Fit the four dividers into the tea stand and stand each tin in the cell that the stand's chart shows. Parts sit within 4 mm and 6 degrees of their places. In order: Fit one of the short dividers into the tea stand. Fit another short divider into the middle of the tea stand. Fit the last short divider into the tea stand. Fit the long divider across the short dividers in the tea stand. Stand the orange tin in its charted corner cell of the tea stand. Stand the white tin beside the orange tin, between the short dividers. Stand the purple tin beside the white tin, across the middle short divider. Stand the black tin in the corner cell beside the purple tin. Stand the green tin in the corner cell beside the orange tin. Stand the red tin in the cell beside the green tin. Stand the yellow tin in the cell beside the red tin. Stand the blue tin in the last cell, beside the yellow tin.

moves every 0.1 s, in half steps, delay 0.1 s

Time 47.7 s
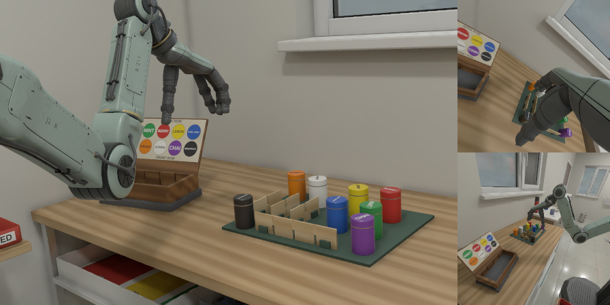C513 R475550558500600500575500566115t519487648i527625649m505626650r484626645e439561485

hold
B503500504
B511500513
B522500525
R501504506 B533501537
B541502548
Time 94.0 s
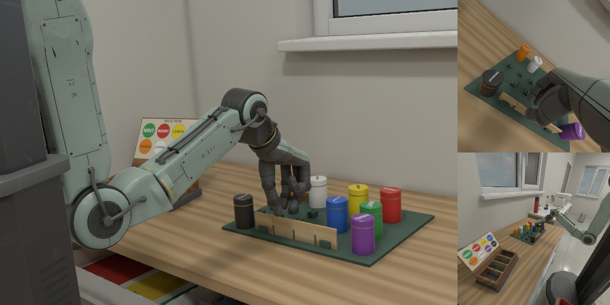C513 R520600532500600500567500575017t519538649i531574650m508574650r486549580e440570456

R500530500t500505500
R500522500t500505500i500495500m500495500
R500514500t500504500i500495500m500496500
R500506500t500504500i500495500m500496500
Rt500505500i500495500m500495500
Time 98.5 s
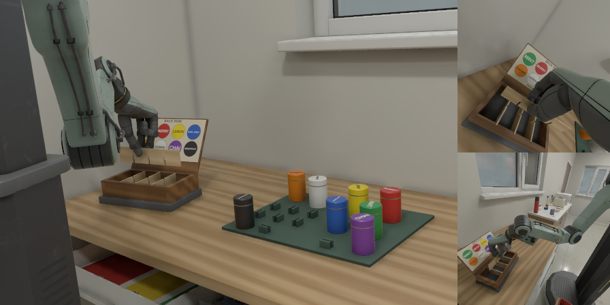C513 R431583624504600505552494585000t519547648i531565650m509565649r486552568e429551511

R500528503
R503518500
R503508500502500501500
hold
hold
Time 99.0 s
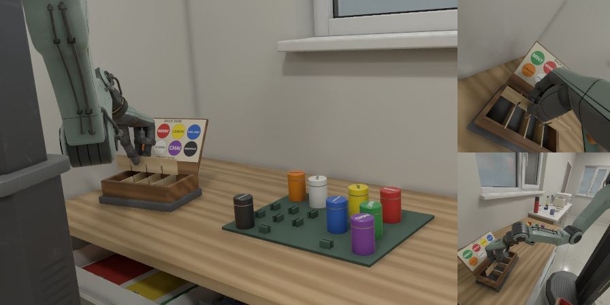C513 R429589626504600505552493585000t519547648i531565650m509565649r486552568e428551511

hold
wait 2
R501502498501498498500i498492497m499490495
R501504498500496497500
R501508498
R500512500
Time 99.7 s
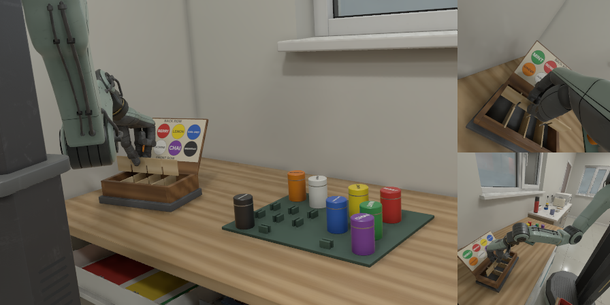C513 R429590625504600506551493586000t519547648i531565650m509565649r486552568e429552510

R500514500
R500510500
R500506500
R500506500
R500508500
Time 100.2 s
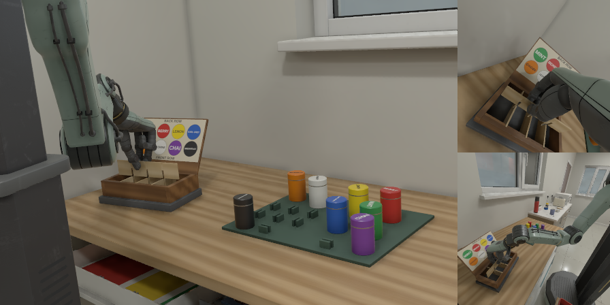C513 R429593626505600505550493586000t519547648i530565650m509565649r486552568e429552510

R500510500
hold
Rt501517494
hold
hold
hold
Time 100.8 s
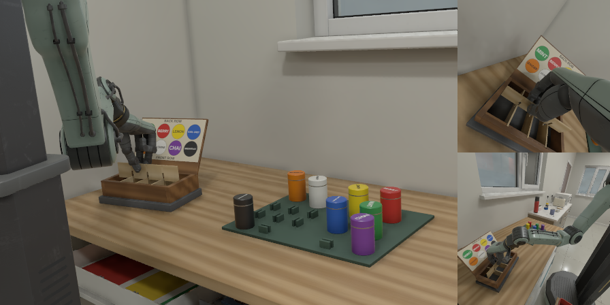C513 R429595626505600506550493586000t519547648i530565650m509565649r486552568e429552510

R500510500
R500520500
R500526500
R500528500
R501528498
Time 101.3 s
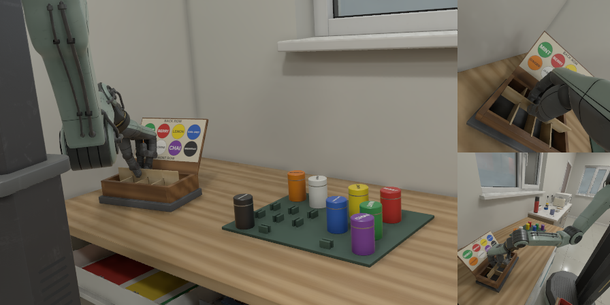C513 R429599626505600505550493586000t519547648i530565650m509565649r486552568e429552510

R500522500
R500516500
R500510500
hold
hold
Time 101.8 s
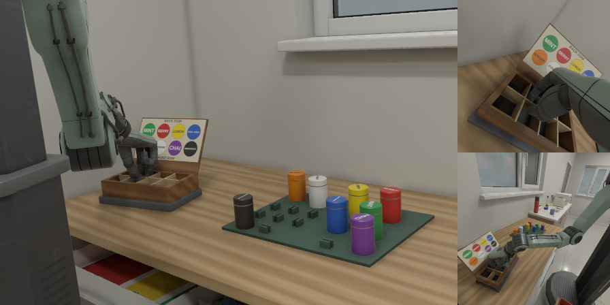C513 R429604626505600506550493586000t519547648i530565650m509565649r486552568e429553509

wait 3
Rt500509497i499496498m499495497
Rt499500500i500499500m500499500
Rt500499500i500501500m500501500
R500498500
Rt500500499i500501500m500501500
R500494500t500499500i500501500m500501500
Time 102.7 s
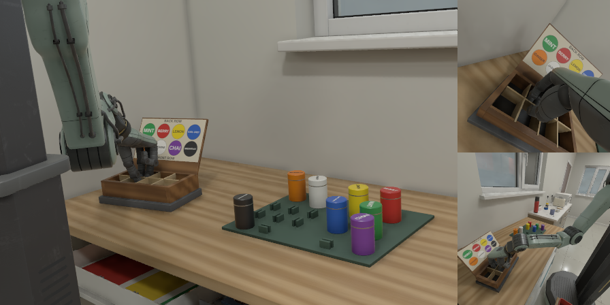C513 R429604626505600506550493586002t519545649i531566650m509566650r486552568e429553509

R500480500t500495500i500506500m500506500r500500501
R504462498t500498500i500503500m500503500r500499503
R520444493t500496500i500505500m500505500r500498505
R542438487499500502500t500494500i500506500m500506500r500499506
R570456480499502502500t500490500i500509500m500509500r500499506
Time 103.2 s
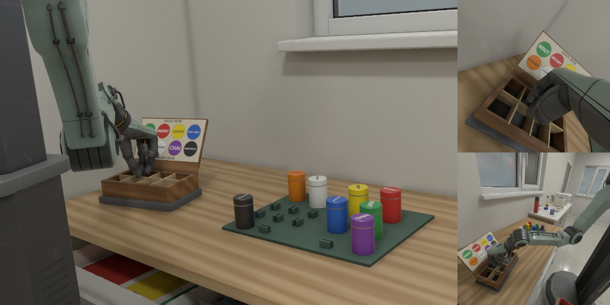C513 R431596625505600506550493586010t519542648i531570650m509571650r486550571e430553509

R591482473499502502500t501489500i500511500m499511500r500499506
R600496468497502500500t501488500i500512500m499511500r500499505
R601496469497502500500t500488500i500512500m500511500r500499503
R599498469t500488500i500511500m500511500
R599498469499502502500i500508500m500509500
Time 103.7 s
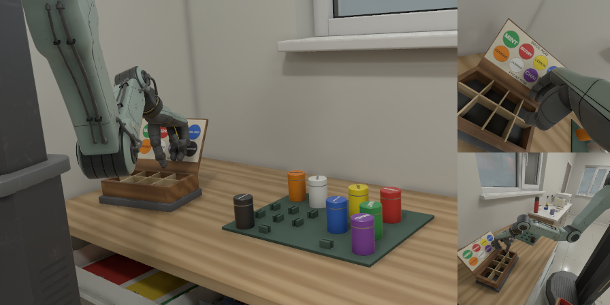C513 R455590618503600504552494585041t520526648i531587650m508586649r486549579e439557504

R600498468
R601498469497502500500
R600496471497502500500
R599496469497502500500
R599498469497502500500
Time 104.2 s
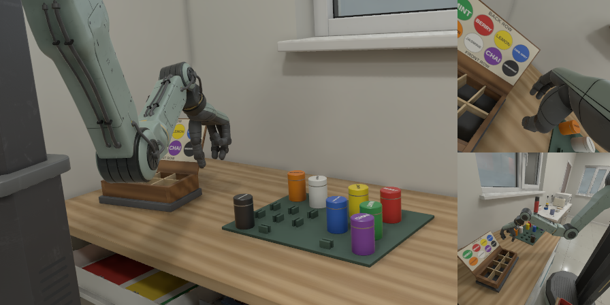C513 R483589609502600503553497585058t519518648i531594650m508595650r486548579e449558499

R599496469
R599496469499502502500
R599498469499504502500
R599498469
R597496471498502499500
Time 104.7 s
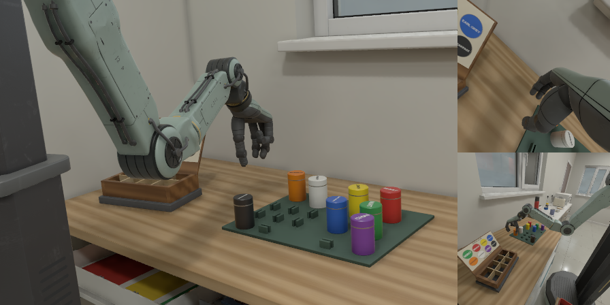C513 R510588600500600501555499584058t519518648i531594650m508595650r486548579e460557498

R591498473
R578502476499502502500
R556510482
R534516488
R516518495
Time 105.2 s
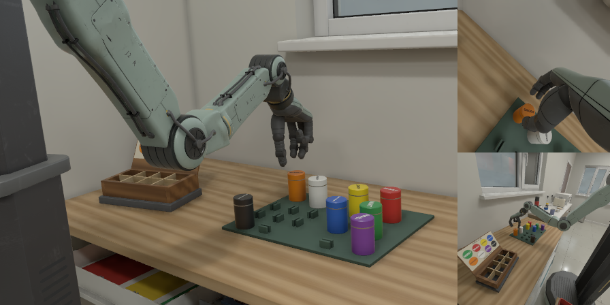C513 R533589593499600500556500583058t519518648i531594650m508595650r486548579e471553498

R506514499
hold
hold
hold
R500514500
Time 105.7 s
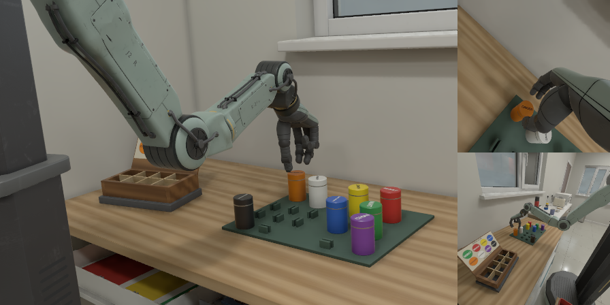C513 R535592592499600500556500583058t519518648i531594650m508595650r486548579e471553498

R500530500t500503500i500498500m500499500
R498534499t500506500i500495500m500496500
R500532500
R500524500t500504500i500495500m500495500
R498516499t500503500i500495500m500496500
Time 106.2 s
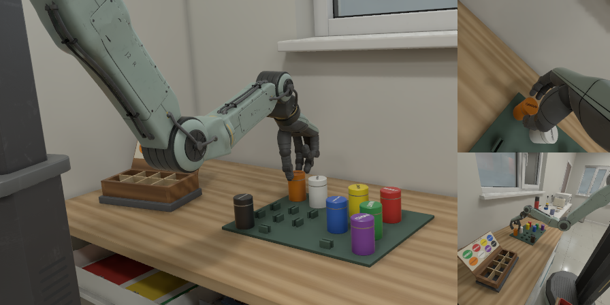C513 R535599592500600500556500583049t520522648i531590650m508592649r486548579e471554497

Rt500503500i500495500m500496500
Rt500503500i500495500m500496500
Rt500503500i500495500m500496500
Rt500499500i501500500m500496500
R500498500i500501500m500496500
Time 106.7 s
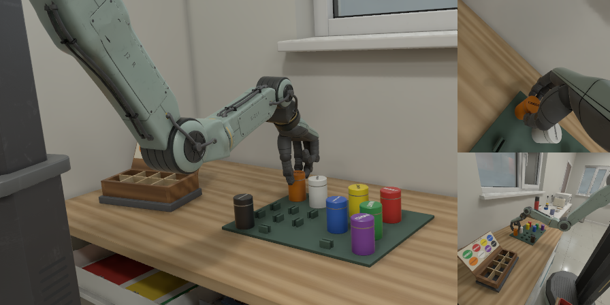C513 R535601592500600500556500583040t520525649i531584650m508586649r486548579e470554497

R500488500m500496500
R500474500t500503500i499497500m501500500
R500452500t500510499i499494499m500499499r500500498
R500436500t501515497i499492498m500496498r500500496
R500438500t501514497i500493498m499494498
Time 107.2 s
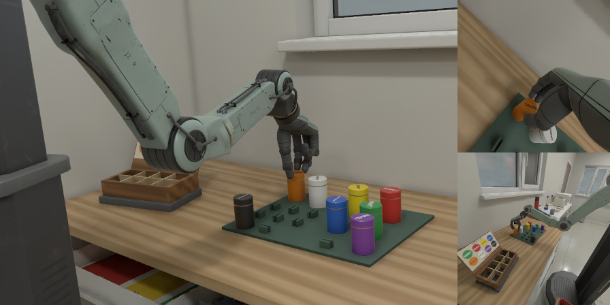C513 R535595592500600500556500583036t520527649i530582650m508583649r486548579e471554497

R500452500t501511498i500494499m500494499r500500496
R502474501t499494503i501502502m500501502r500500504
Rt499495503i501501502m500500502
R500500500t499497502i500499501m500498501
Rt500504500i500495500m500496500
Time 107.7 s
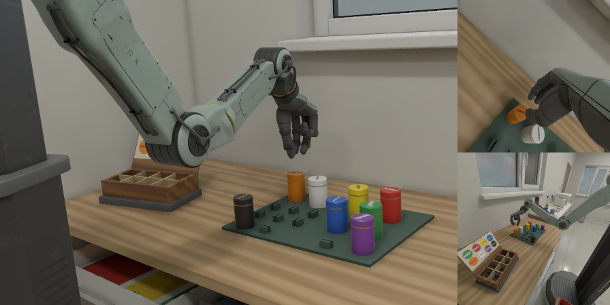C513 R535584592500600500556500583024t520535648i531578650m508579649r486548578e472552499

Rt500505500i500494500m500496500
Rt500505500i500495500m500496500
Rt500504500i500495500m500496500
Rt500504500i500494500m500496500
Rt500504500i500495500m500496500
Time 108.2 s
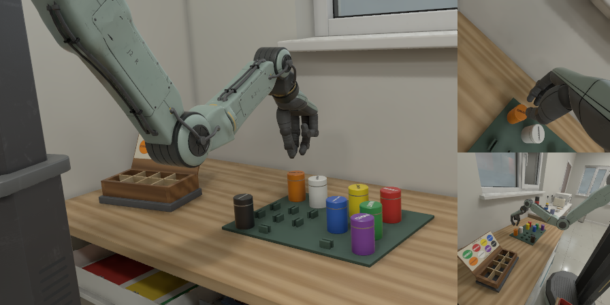C513 R535584592500600500556500583011t520541649i531570650m508572650r486548580e472552499

Rt500504500i500494500m500496500
Rt500504500i500495500m500496500
Rt499504500m500496500
R498506499t499504500m500495500
R498518499m500498500
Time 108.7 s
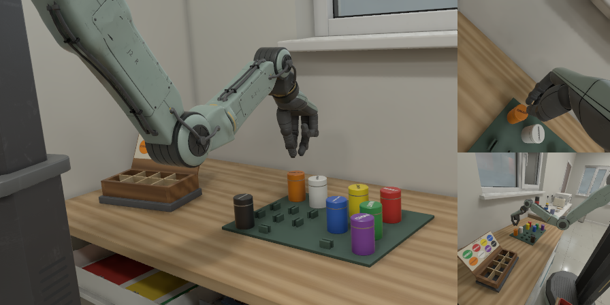C513 R535584592500600500556500583000t520546649i531563650m508566650r486548580e472552499

R498526499t501506498i499497499m500498499r500500499
R498526499500498500500t501512496i498494498m500496498r500500496
R498524499t501507497i499497498m500499498r500500497
R500518500t500490501i502512501m500512501r500500499
R500512500t501476501i501528501m501524501r500500502
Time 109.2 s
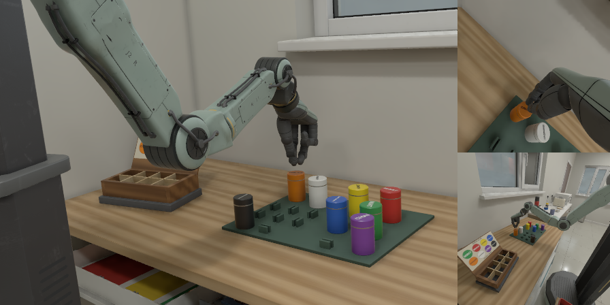C513 R534591592499600500555500584000t519551648i530561650m508563649r486549577e471553498

Rt501470501i501527501m500528501r500500503
Rt500475500i498516499
Ri499511499m499511500
Rm500504500
Ri500505500
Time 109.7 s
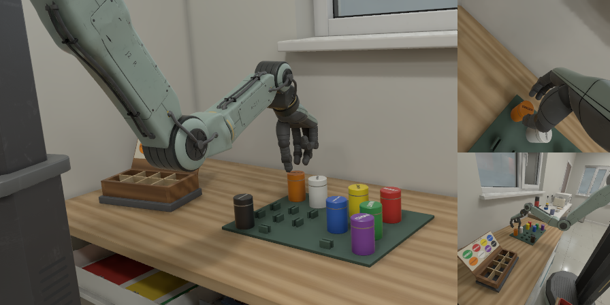C513 R534592592500600500555500584052t520520649i531589650m508593650r486548580e471553498

hold
hold
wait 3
R500514500
R500528500t500503500i500498500m500498500
R500534500t500506500i500495500m500495500
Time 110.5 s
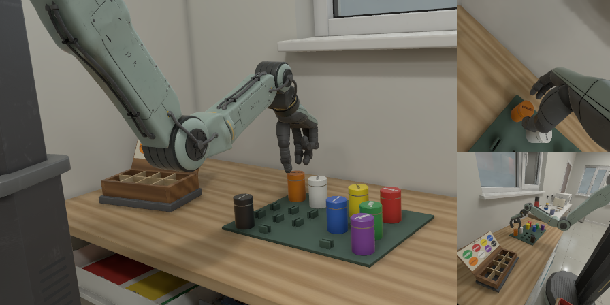C513 R534593592500600500555500583058t519517649i531594650m508595650r486548580e471554497

R500530500i500495500
R498524499t500505500i500495500m500495500
R500516500t500504500i500494500m500495500
Ri500494500m500495500
R500500500t500503500i500494500m500495500
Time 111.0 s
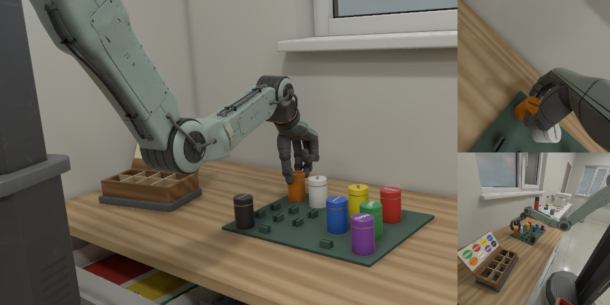C513 R534601592499600500555500584044t520524649i531588650m508588650r486548580e470554496

Rt500504500i500494500m500495500
Rt500499500i500499500m500495500
R500498500t500503499i500497499m500499499
R500488500t501510498i499495498m500498498r500500497
R500474500t501516497i499493498m500496498r500500496
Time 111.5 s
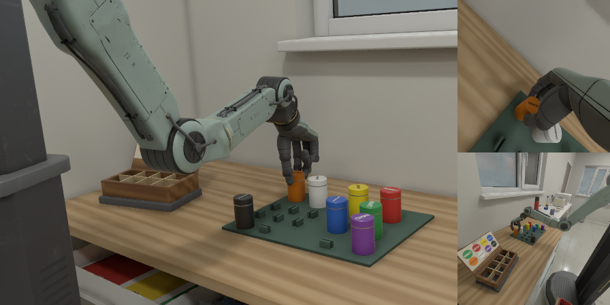C513 R534601592499600500555500583040t519524649i531583650m508582650r486548580e470554496

R500452500t501512498i499495499m500496499
R500434500i499494499r500500497
R500436500t501512498i499493499m500495499r500500497
R500452500t501514497i499492498m500494498r500500497
R500474500t501515497r500501497
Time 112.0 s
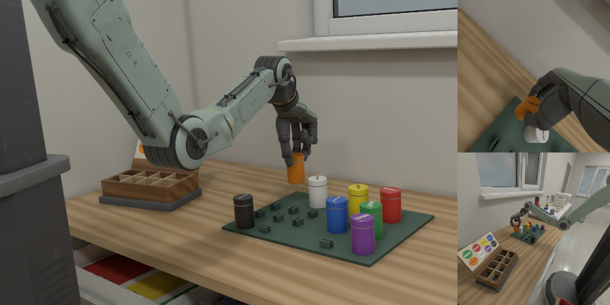C513 R534588592500600500555500583037t519526648i531583650m508583649r486549575e472553498

Rr500501497
Rr500501497
Rr500501497
R500496500
R493478502m499494498r500501498
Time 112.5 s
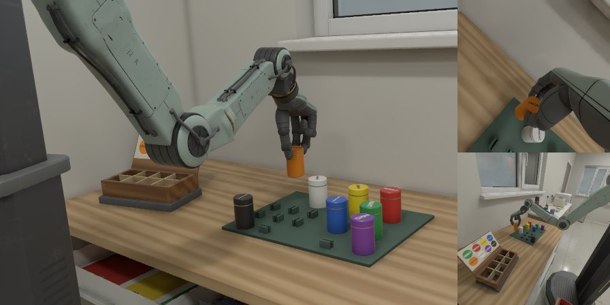C513 R534584592500600500555500583037t519526648i531582650m508583649r486550569e472552499

R481462505
R449460514
R417470523
R400484529
R393494532
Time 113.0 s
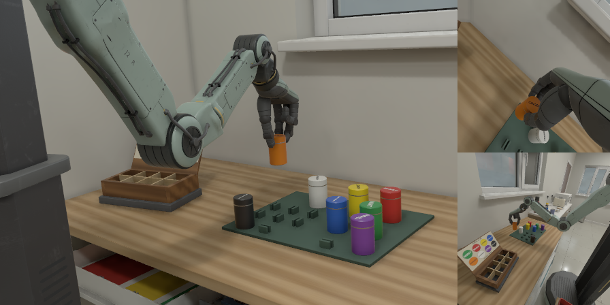C513 R521576596500600500555500583037t519526648i530582650m508583649r486551568e468553501

R393498532
R395498529
R394498530
R394498530
R393500529
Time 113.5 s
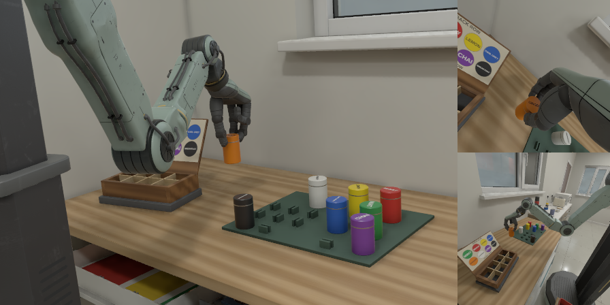C513 R491575604500600500555500583037t519526648i530582650m508583649r486551568e455555503

R394498530
R394498530
R394498530
R394498530500498500500
R393496532
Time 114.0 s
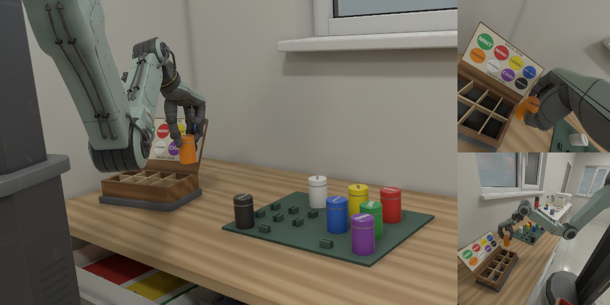C513 R462575613500600500555500583037t519526648i530582650m508583649r486551568e443554507

R394498530
R394498530
R394498530
R394498530
R404498527
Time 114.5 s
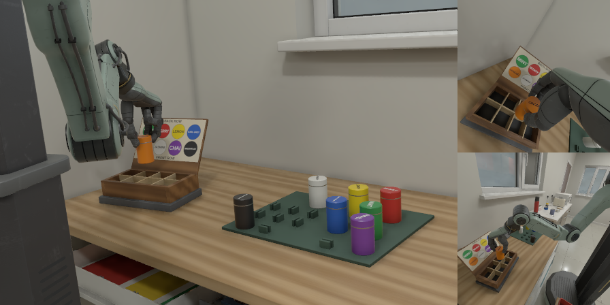C513 R432575622500600500555500584037t519526648i530582650m508583649r486551568e431550514

R416498524
R438502518
R459506511
R479510504
R493512500
